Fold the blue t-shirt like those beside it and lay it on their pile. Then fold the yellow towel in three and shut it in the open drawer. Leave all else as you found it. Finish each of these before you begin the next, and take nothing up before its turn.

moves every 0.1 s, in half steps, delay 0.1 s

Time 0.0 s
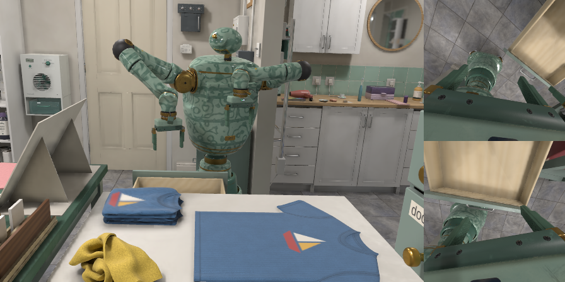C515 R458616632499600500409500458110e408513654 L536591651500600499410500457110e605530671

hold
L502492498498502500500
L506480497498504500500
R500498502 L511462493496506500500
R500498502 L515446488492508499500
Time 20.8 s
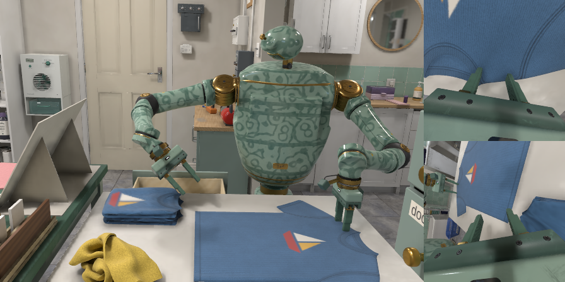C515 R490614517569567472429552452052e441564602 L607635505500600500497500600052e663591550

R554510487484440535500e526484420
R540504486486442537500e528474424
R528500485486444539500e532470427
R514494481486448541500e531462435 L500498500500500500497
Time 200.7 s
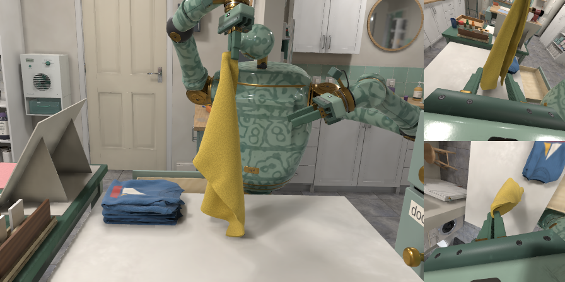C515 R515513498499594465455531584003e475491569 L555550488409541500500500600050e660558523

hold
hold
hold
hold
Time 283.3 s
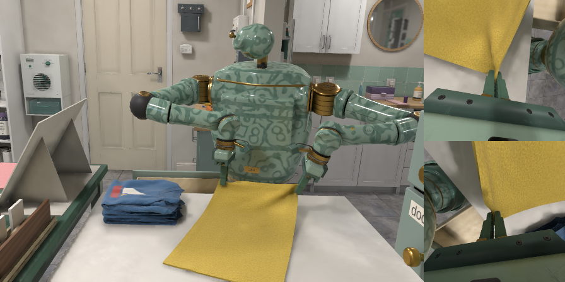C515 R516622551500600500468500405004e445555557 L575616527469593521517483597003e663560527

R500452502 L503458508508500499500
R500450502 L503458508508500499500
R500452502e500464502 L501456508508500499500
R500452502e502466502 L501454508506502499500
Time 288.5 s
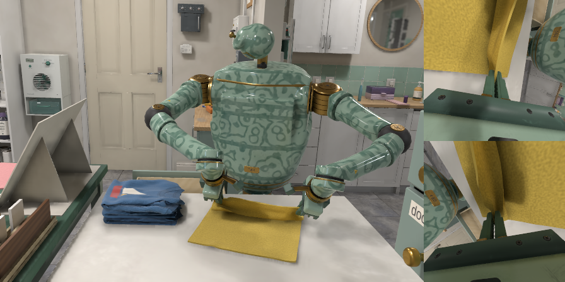C515 R512630527520578559475562426004e461566550 L572626505486575564520438576003e637568511

R498516496504500498500 L498516496504498498500
hold
L500502500
hold
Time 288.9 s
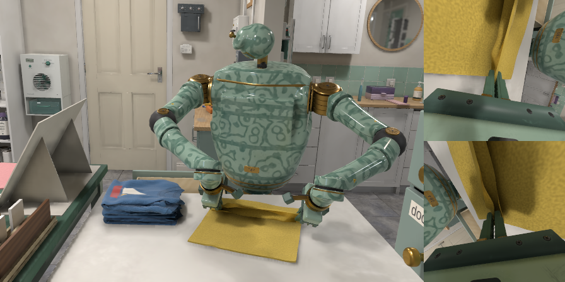C515 R511633526521576561475564428004e463568550 L572629505486574566519436575003e635569510

L500498502502500500500
L500498502
hold
hold
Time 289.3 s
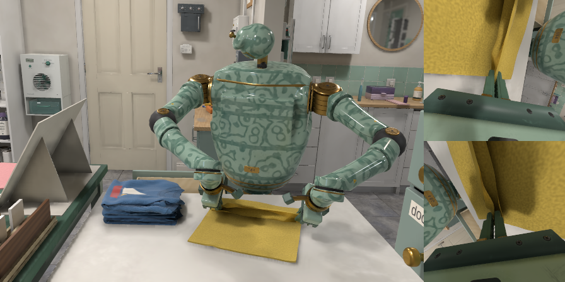C515 R511633526521577561475564427004e463568550 L572629505486573567519436574003e635570510

R502496504 L502494504
R501490506498500500500 L503488506498500500500
R503482510496500502500 L503482508496500500500
R505476513496500502500 L503476512496502502500
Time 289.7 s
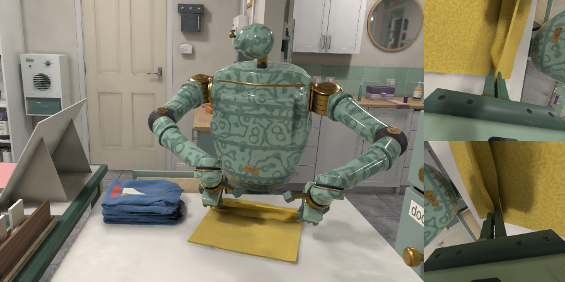C515 R512631526521577560475563427004e462567550 L572628505486574566519437575003e636569511

R505470515496500502500 L504470517496502502500
R504466517496500502500 L506466517496500502500
R506466519496500502500 L506464517494500501500
R506466519496500502500 L508466519494500501500
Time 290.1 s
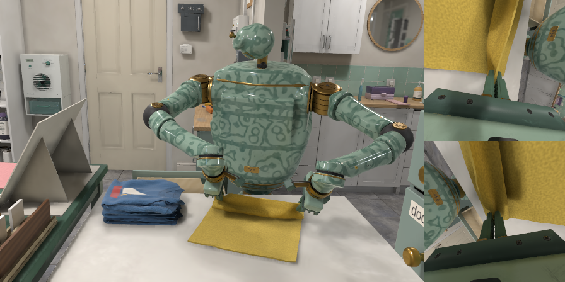C515 R513625529519580557474560424004e457563551 L573622508486576563519440578003e640566512

R506466519494500501500 L508466521494500501500
R506468523494500501500 L508468521496500502500
R507472525494500503500 L507470525496500502500
R509474527496500504500 L509472527496502502500
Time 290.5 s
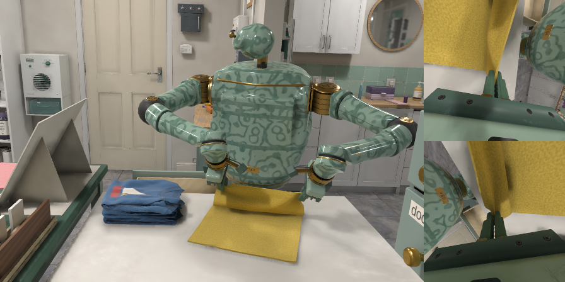C515 R514618533518583553473556422004e453559552 L575615513485579559520444580003e646562514

R509476529496500502500 L511476529494500501500
R511478531496500502500 L511478531494500501500
R509478531494500501500 L511478531494500501500
R511478531494500501500 L511476531496500502500
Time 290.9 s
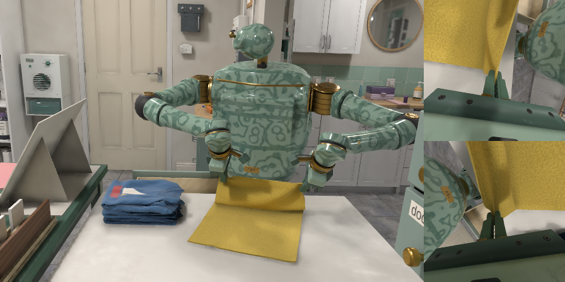C515 R516613539517585550472553420004e450555554 L577610519484582556521448583003e651559516

R511480533494500501500 L511478529494500501500
R511482533494500503500 L511482531494502503500
R511488533494500503500 L511488533494502503500
R510496535492500501500 L512494535492500501500
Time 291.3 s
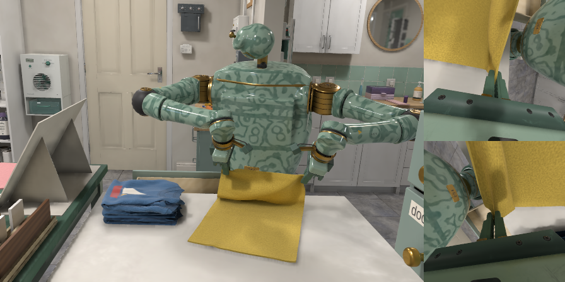C515 R518609546515588545471548417004e448552555 L579606525483584552522452585003e656557520

R510502535492500503500e493506505 L512500535490500501500
R511506531492500503500 L511504533492500503500
L506504517
R500500498 L500502496
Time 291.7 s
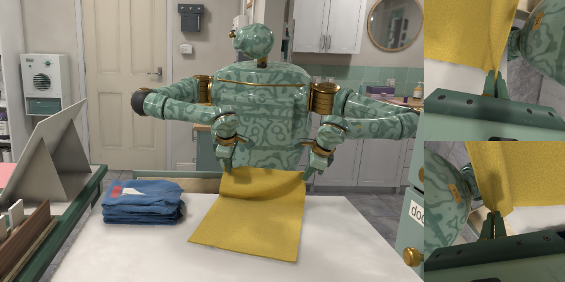C515 R521610553514590540471543415004e446552556 L581607532482586547522457588003e661556524

R492494481502500498500 L494494479502500498500
R489490471506500499500 L489490471504500498500
R487492467508500499500 L487492467506500499500
R488498465506500499500 L487498467508500499500
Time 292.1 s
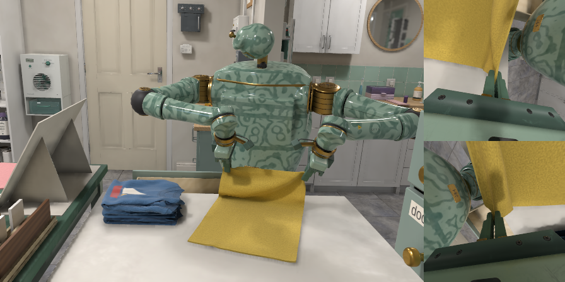C515 R519609548515589543471546416004e447552556 L580606528482585549522455587003e659556522

R488504465506500497500 L487504467506500499500
R489510467506500497500 L487510467506500499500
R489514469506498499500 L489514469506500497500
R491514469506500499500 L489516469506500497500
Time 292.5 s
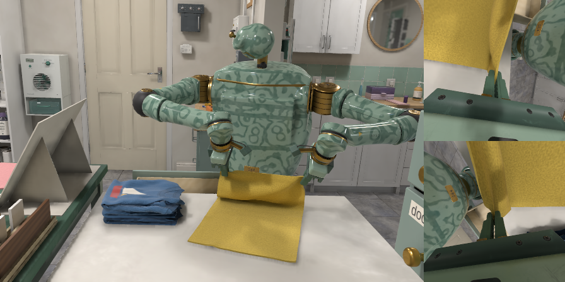C515 R517610541517586548472551418004e448553555 L577607520483583554522450584003e654557518

R491518471508500497500 L489520471506500499500
R491522473508500497500 L491522473508500499500
R491524475508500497500 L490526477508500499500
R492526477506500499500 L492526477506500497500
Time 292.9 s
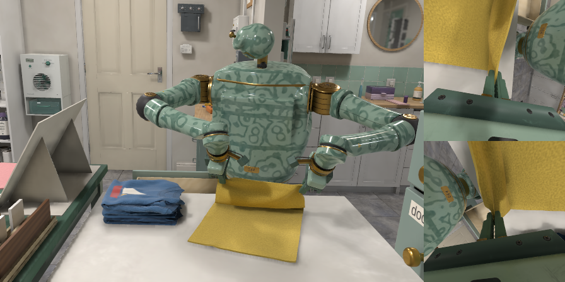C515 R514615534518583553473556422004e452556553 L575611514485579559521444580003e648560515

R494528479506500499500 L492528479506498497500
R492528479506500497500 L492528479508498499500
R494528479508500497500 L494530481508500499500
R494532483508500499500 L494532483506500499500
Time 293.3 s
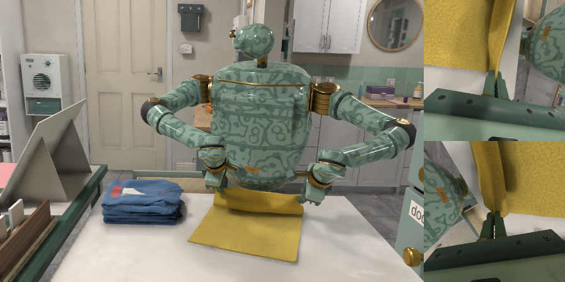C515 R513621529520579558475561425004e457561551 L573618509486576564520439577003e641564512

R495534487506500499500 L495534487504500498500
R497534490504500498500 L497534490504500498500
R499530492504500498500 L497532494504500498500
R499528494504500498500 L497528494504500498500
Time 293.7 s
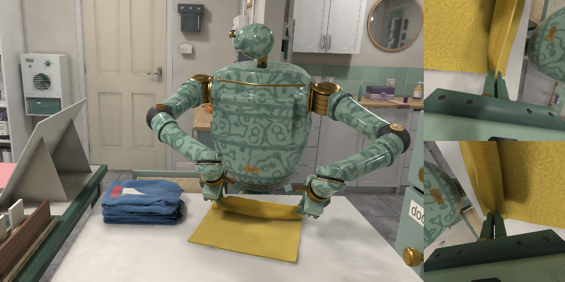C515 R512628527520577561475564428004e460565550 L573625506487574566519436575003e638567511

R498522496 L498522496504500498500
R498514496502500498500 L498514498
R498506498 L500506500
R500502500500500500500 L500502500
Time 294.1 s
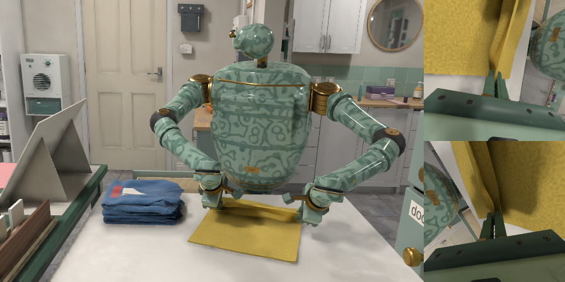C515 R511632526521575563476566429004e463568550 L572629505487572568519434573003e635570510

hold
hold
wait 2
R498498498 L500498500
R496498496 L498498496
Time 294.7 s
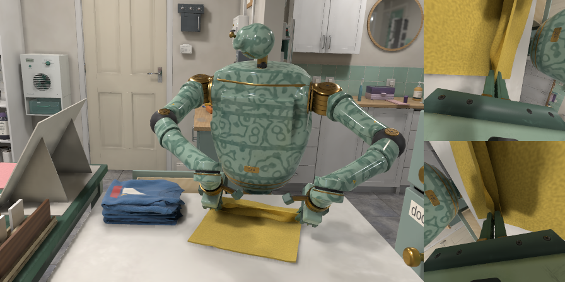C515 R511632526521575563476566429004e464568549 L572629505487572568519435573003e634570510

R497498490 L497498494502500500500
R495498485 L497498492
R494498481 L497498490
R492498481 L497498488
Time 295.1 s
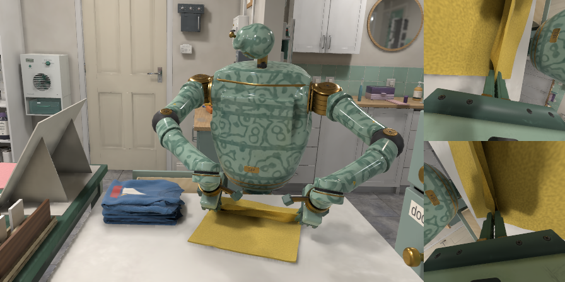C515 R510632523521575563476566429004e465568549 L572629504487572569519434573003e633570510

R492496483 L495498487
R492496483 L495498489
R495498487 L497498494500498500500
R497500492 L498498496
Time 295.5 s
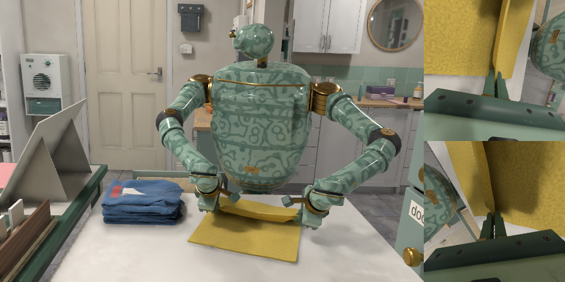C515 R509632519521575563476566429004e468568547 L571629501487572569519434573003e631570509

hold
hold
hold
R500498500500500500510 L500500500500500498510
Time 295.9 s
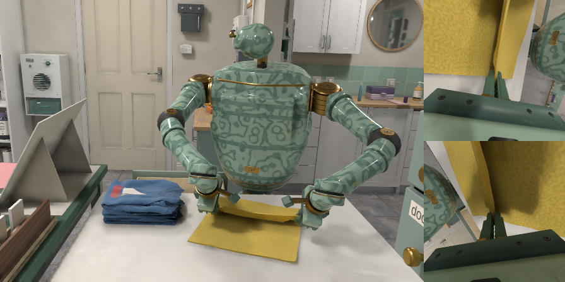C515 R508632518521575562476566429004e470568547 L571629500486572568518434573003e630570509

R498496496500500500519 L500498498500500498520
R495492487496500502500 L497492492496502500500
R494486481492500503500 L496486483492504499503
R491478475485500505500 L493480473488506499500
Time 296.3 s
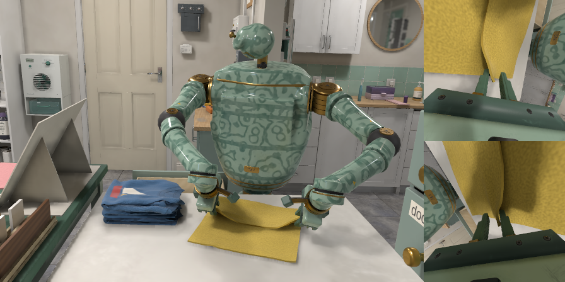C515 R508631516521576561475564428023e470567547 L570628499488573567518435574026e630569508

R487474471483500506505 L491476467484508498500
R485472470481500506500 L489474467482508498500
R489474473481500506500 L491474467478508498505e491472491
R489474475479500506500 L489474469476506500500e495472491
